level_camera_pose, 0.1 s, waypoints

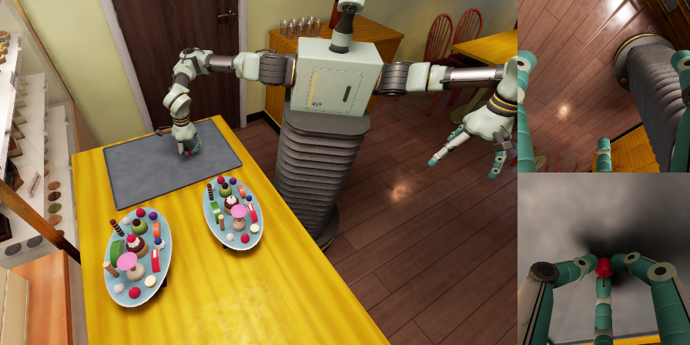R -263 737 779, 0 100 0, 25 0 97, 17, tips 0 -16 146, 14 8 146, -15 8 146. L 554 455 489, 0 100 0, -97 0 -25, 142, tips 0 82 147, 71 -41 147, -71 -41 147. Base. Camera 766, 3 74 67, 100 -4 0
R434684445500600500525500597017t500500500i500500500m500500500 L639614372500600500403500475142t500500500i500500500m500500500 B500500500

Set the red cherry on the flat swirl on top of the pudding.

R435680443500600500524500597003t500506497i492495496m508496496 L639614372501600500403501476142
